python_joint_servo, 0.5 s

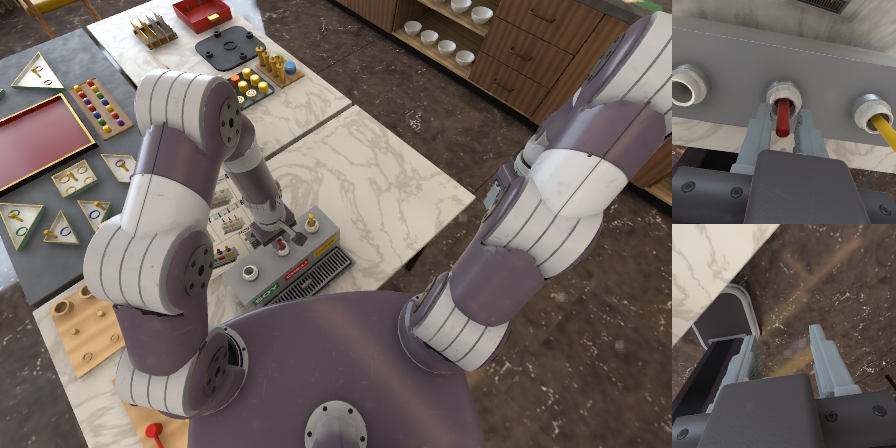R joints 45 38 -8 118 0 32 -45, 331 -457 1069, -1 0 -100, 1 -100 0, 48. L joints -19 34 24 114 0 8 52, 357 85 960, -1 0 -100, 53 -85 -1, 25. Torso joints 837. Base. Camera 5 -12 1694, 46 -7 -89, -15 -99 0
right.servo_j([0.779, 0.666, -0.138, 2.056, -0.004, 0.562, -0.786])
right.gripper.move(0.048)
left.servo_j([-0.336, 0.599, 0.411, 1.993, -0.007, 0.144, 0.900])
left.gripper.move(0.025)
torso.move(0.837)
base.move(0.000, 0.000, 0.000)

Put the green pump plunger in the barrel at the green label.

right.servo_j([0.780, 0.665, -0.138, 2.057, -0.003, 0.562, -0.787])
left.servo_j([-0.338, 0.569, 0.401, 2.009, -0.012, 0.169, 0.906])
left.gripper.move(0.030)
